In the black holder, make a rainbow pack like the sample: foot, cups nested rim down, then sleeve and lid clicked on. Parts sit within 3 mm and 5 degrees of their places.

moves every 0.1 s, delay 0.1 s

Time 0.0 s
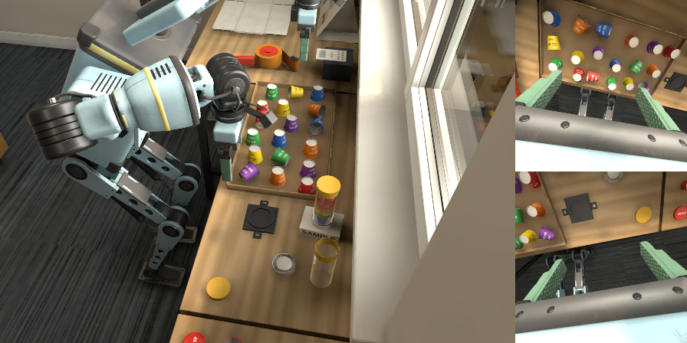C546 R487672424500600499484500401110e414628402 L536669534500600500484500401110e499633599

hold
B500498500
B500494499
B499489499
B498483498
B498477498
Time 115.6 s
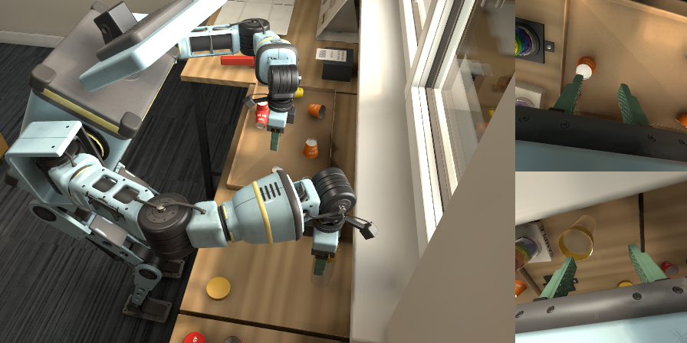C546 R535708385500600500481500402079e460664373 L516717491493600499517502599053e499675565

L514509559500495502500
L514510559501495503500
L514510559501496503500e481503542
L514509558501496502500
L514509558501495502500
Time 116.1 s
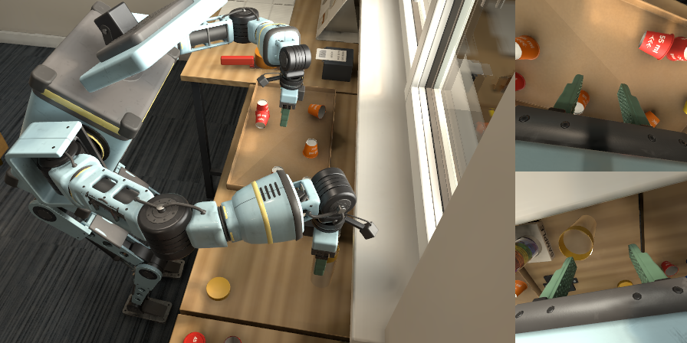C546 R535707385500600500481500402079e460664373 L523721520490599498509503600053e492678585

L514510558501495503500
L515510559501495502500
L515510559501495502500e481500524
L514509559501495502500e482499521
L514509558501495502500e486499516
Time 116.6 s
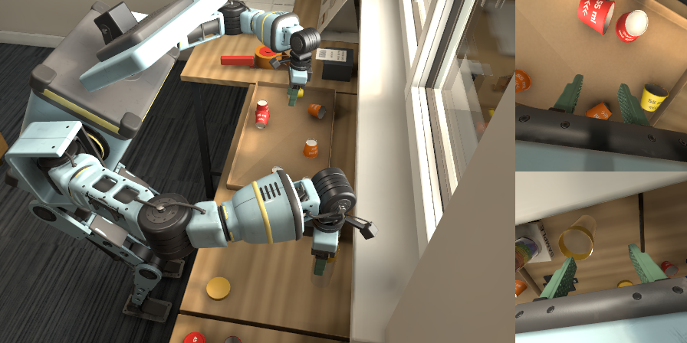C546 R535707385500600500481500402079e460664373 L531727551486599498500502600053e482680601

L513510556501495502500
L513508551501496502500
L509506540501497502500
L506504526500498501500
L503502512500499500500
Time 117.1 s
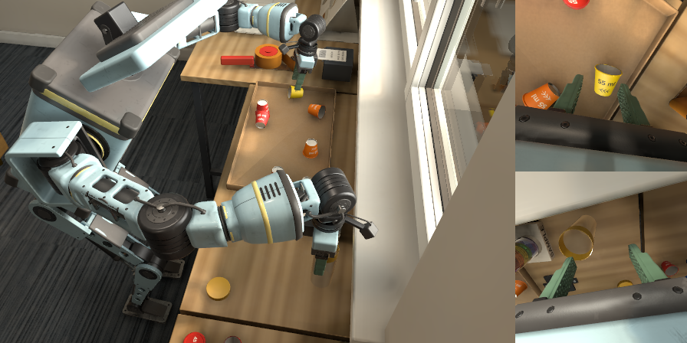C546 R535707385500600500481500402079e460664373 L537731577482598498492501600053e476681607

hold
hold
hold
hold
L500504500
L501508500
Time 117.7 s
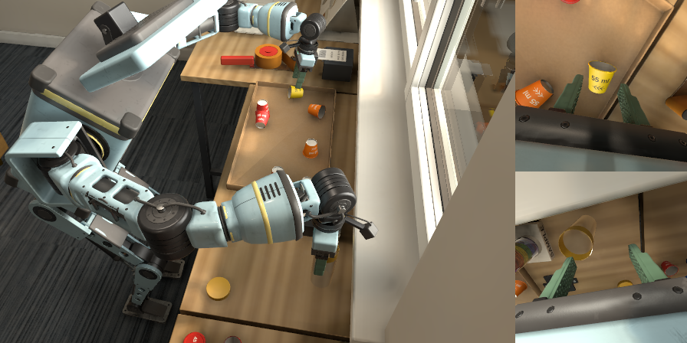C546 R535707385500600500481500402079e460664373 L538731579482598498492501600053e476681607

L501515500
L501520499500499500500
L500522499
L500521500
L500517500
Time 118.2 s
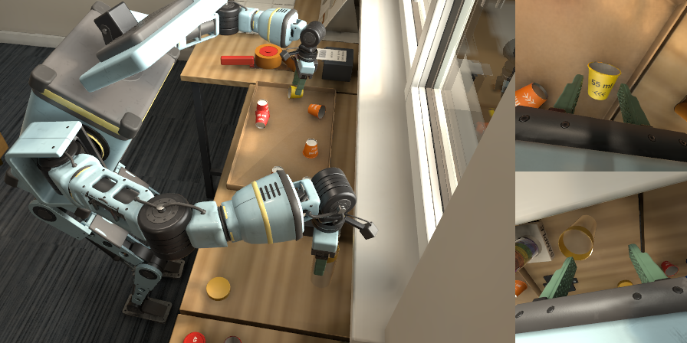C546 R535707385500600500481500402079e460664373 L538740578482598498491501600053e476685607

L501511500
L501505500
L500501500
hold
L500500500501500500491
L500500500
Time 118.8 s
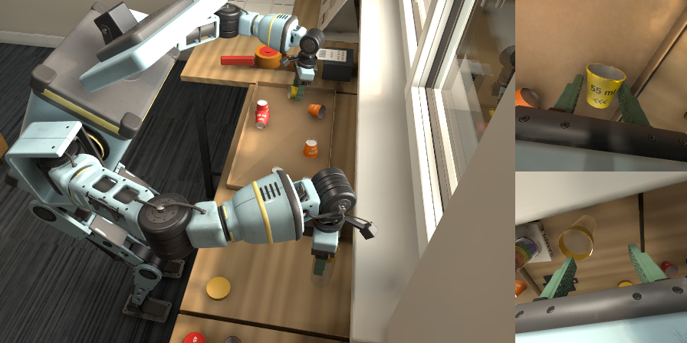C546 R535707385500600500481500402079e460664373 L538744579482598498491500600053e476686606

L500500500500500500500
Le499497501
L500500500
hold
hold
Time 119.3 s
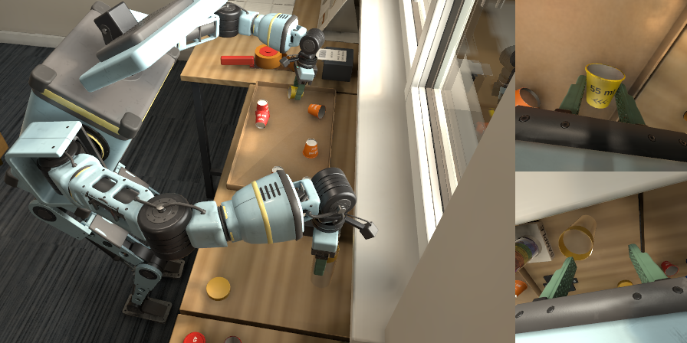C546 R535707385500600500481500402079e460664373 L538744579482598498491500600044e476685607

hold
L500500500500500500497
hold
hold
hold
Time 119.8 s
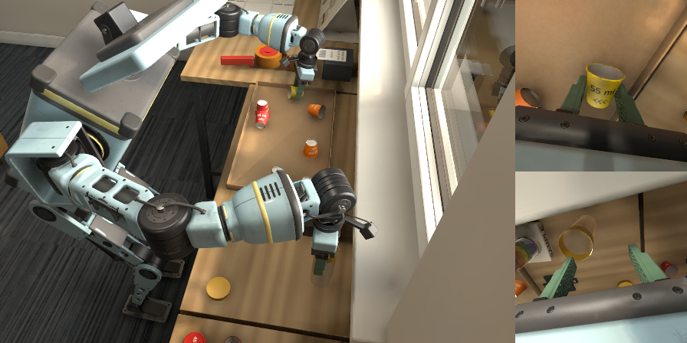C546 R535707385500600500481500402079e460664373 L538744579482598498491500600042e476685607

hold
hold
L500492500
L500483499
L499471496
L497464490499502499500
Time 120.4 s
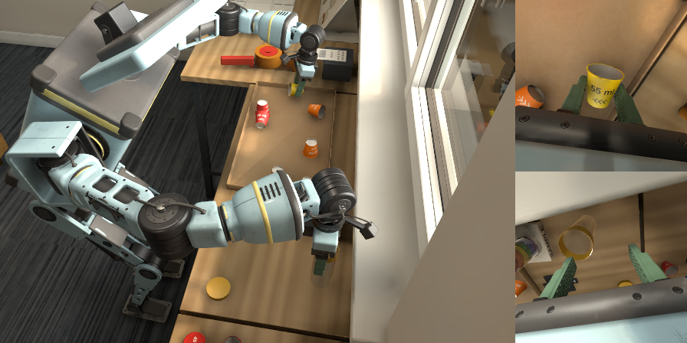C546 R535707385500600500481500402079e460664373 L538738578482598498491500600041e476683607

L492468477497505498500
L488477462496509497500e501492500
L484487448496511496500e502495498
L482493439495513495500e506499494
L481496436494514495500e509501491
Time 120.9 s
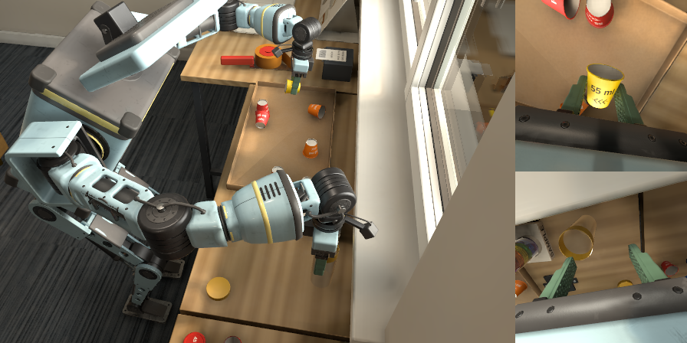C546 R535707385500600500481500402079e460663373 L531726556488599494508507599041e477680606

L481496436494514495500
L481495436494513494500
L480495437495513494500
L480495437495514494500
L481496436495514493500e520500472
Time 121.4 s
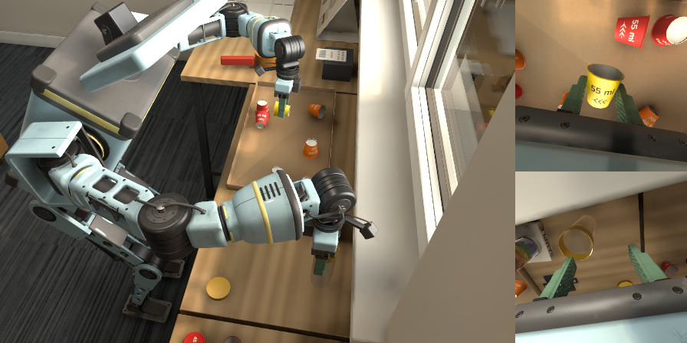C546 R535707385500600500481500402079e460664373 L522724525496599488531513594041e483681599

L481495436493512489500e518499472
L481494436491509485500e515501475
L481494436487507480500e512505478
L481494436483505475500
L481493437482503472500
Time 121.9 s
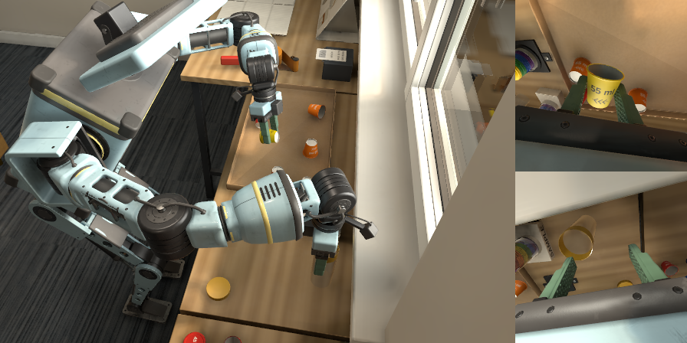C546 R535707385500600500481500402079e460664373 L510721488524591467553516583041e493683582

L481491438481501471500e513510466
L481489439482501471500
L481489441483501472500
L481488442483500471500
L481487444483499471500
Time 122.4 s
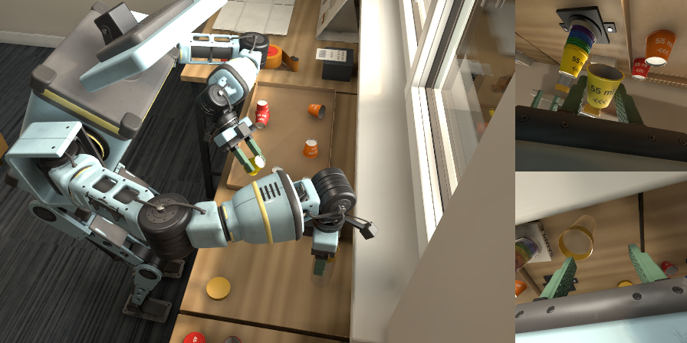C546 R535707385500600500481500402079e460664373 L500716458559558444562512578041e499689563

L479487445484499471500
L479487445485498471500
L481488453487498474500
L485491467490498481500
L492494482494499489500
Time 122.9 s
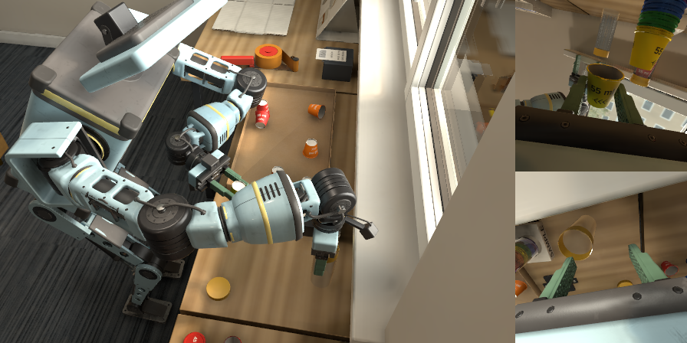C546 R535707384500600500481500402079e460664373 L489710430578505437563501578041e494701525

L497497493
L500499499499500499500
hold
hold
L505500503
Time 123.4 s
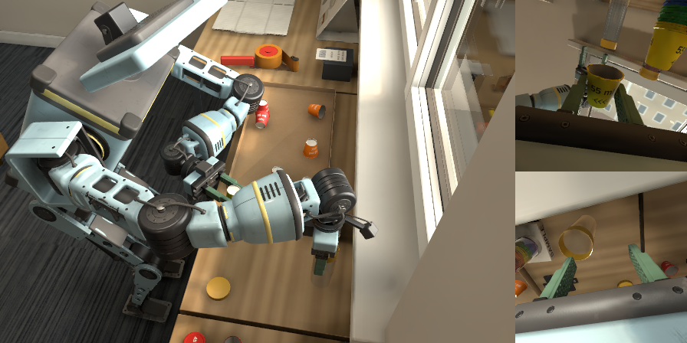C546 R535707385500600500481500402079e460664373 L488709428578500437563501578041e493701522

L512501507
L521501513
L527501517e510489528
L529502518
L526504517
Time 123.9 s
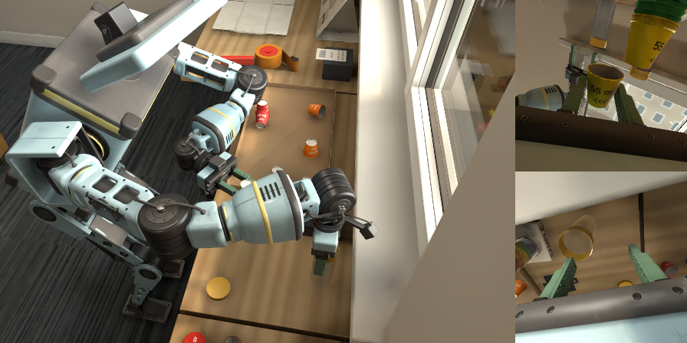C546 R535707385500600500481500402079e460664373 L499710435578500437563501578041e497698534

L519508512
L511511507
L504518502
L501522500
L500522500
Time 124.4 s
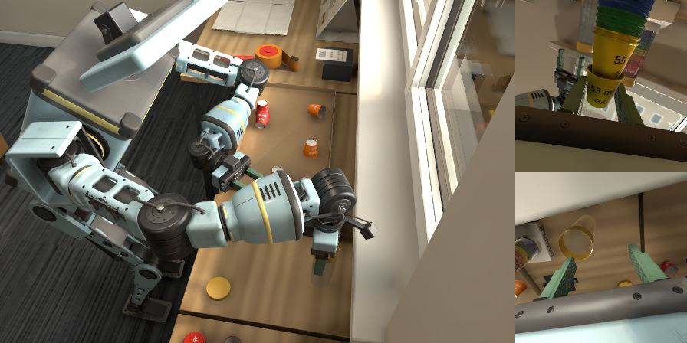C546 R535707385500600500481500402079e460664373 L505717438578500437563501578041e497701539

L499520500
L499514500
L500507499500500500515
L500504500
L500501500
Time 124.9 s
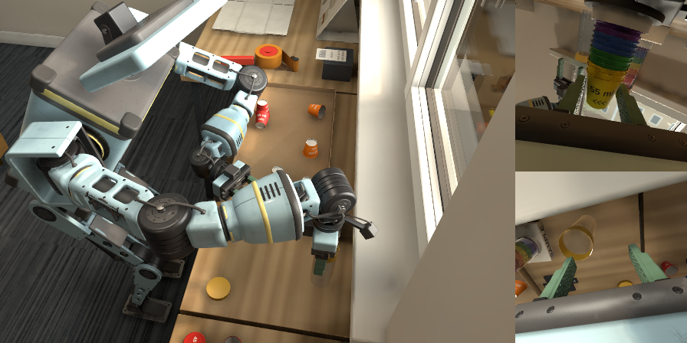C546 R535707385500600500481500402079e460664373 L505724438578500437563501578056e496704539

hold
hold
hold
L500492500
L500483500e504488499
L502473501499500502500e506482501
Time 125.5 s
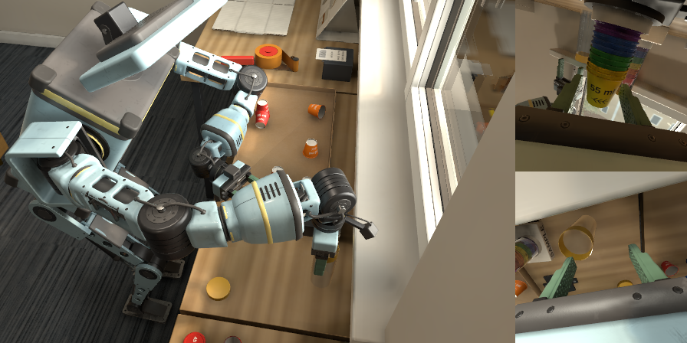C546 R535707385500600500481500402079e460664373 L505721438578500437563501578056e497702539

L504468502499500506500
L509476506498498516500
L515490509496497526500
L520505512494494535500
L522514515493491540493
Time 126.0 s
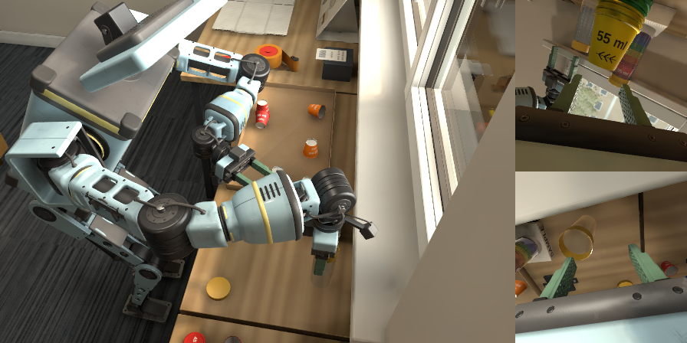C546 R535707385500600500481500402079e460664373 L508711440578515439559517579056e499697544

L522517516494488542500e499501515
L521517517495485541500
L516516519497481540500
L511517523499478539500
L504515526501476537500
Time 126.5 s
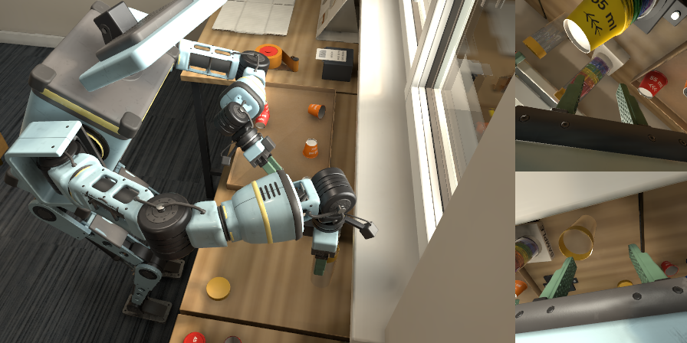C546 R535707385500600500481500402079e460664373 L520719450558568455502554584049e498698550

L498515530503474535500
L494514532505472533500
L493513532508471531500e501498495
L493512531510471528500e505483498
L493509529511472524500e507471503
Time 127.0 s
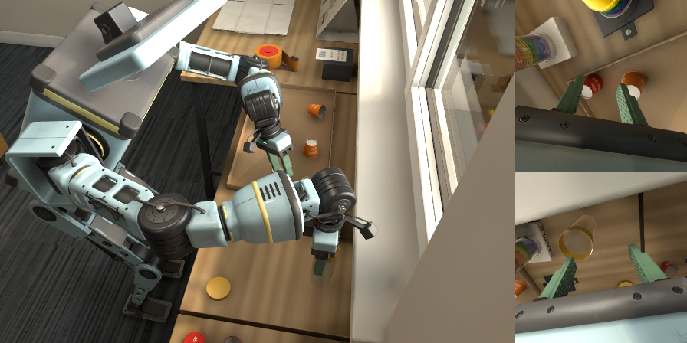C546 R535707385500600500481500402079e460664373 L519727467521596484433527570049e499697549

L495506523510478518500e506472502
L497504514507485512500e503482502
L498502507504493506500e502490499
hold
hold
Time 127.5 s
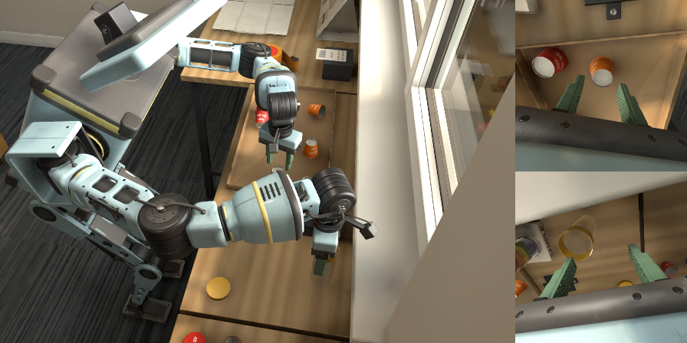C546 R535707385500600500481500402079e460664373 L517729475500600500412500548049e500688549

hold
L500506500
L500512500
L500519501
L499522501
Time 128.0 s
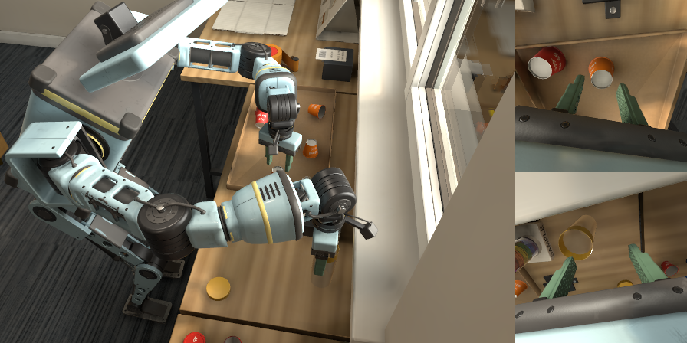C546 R535707385500600500481500402079e460664373 L517733475500600500413500549049e500691550

L499520501
L500515500
L500508500
hold
hold
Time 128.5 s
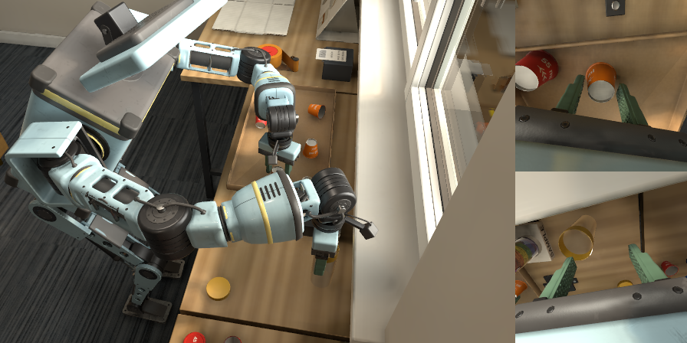C546 R535707385500600500481500402079e460664373 L517741476500600500413500549049e499694550

L500499500500500500493
hold
hold
hold
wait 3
L500500500500500500497
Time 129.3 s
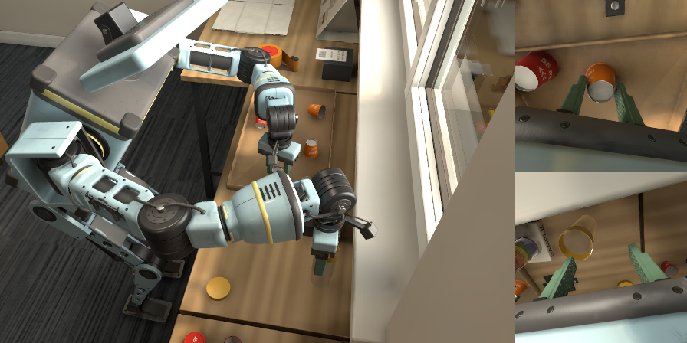C546 R535707385500600500481500402079e460664373 L517740476500600500413500549042e499694550

L500500500500500500497
hold
hold
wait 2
L500493500
L500483500
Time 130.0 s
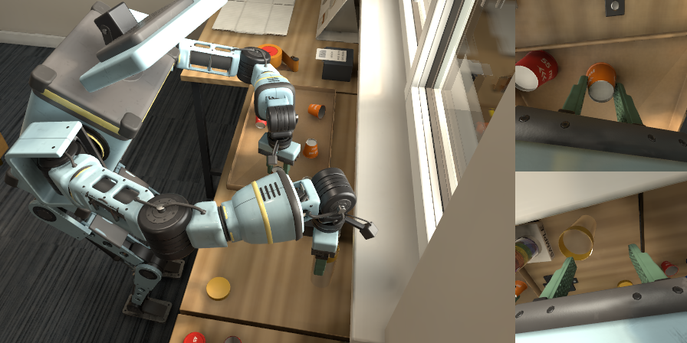C546 R535707385500600500481500402079e460664373 L517739476500600500413500549039e499694550

L500470500
L500460499500499500500e504472499
L497456492500494500500e504465494
L494458483500488500500e503461485
L489465469500479500500e501465470
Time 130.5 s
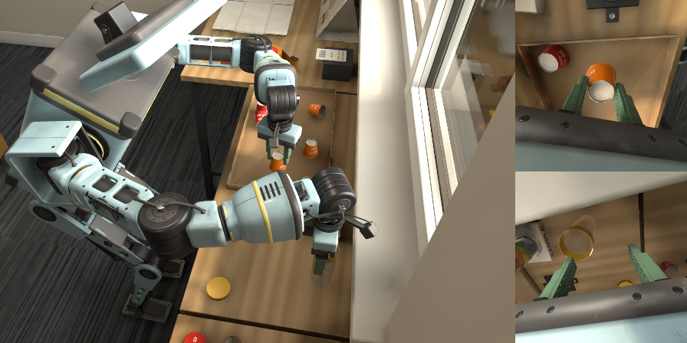C546 R535707385500600500481500402079e460664373 L515720472500600500409500541039e501679547

L485471456500470500500e497473460
L481476448500464500500
L481479447500463500500
L482486452500466500500
L486494461499472499500
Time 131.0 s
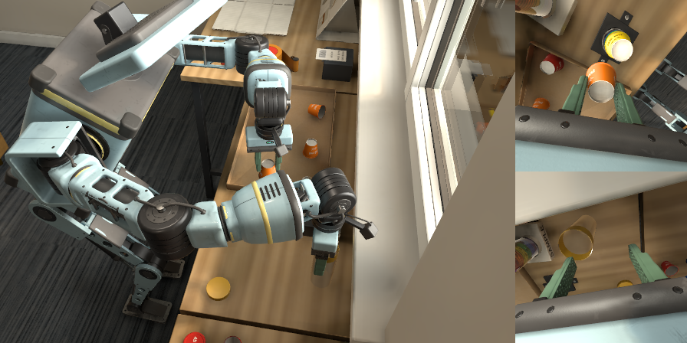C546 R535707385500600500481500402079e460664373 L506707447500600500402500481039e497669522

L491502475499482499500
L496506488500491500500
L499506496
hold
L500500500499500500500
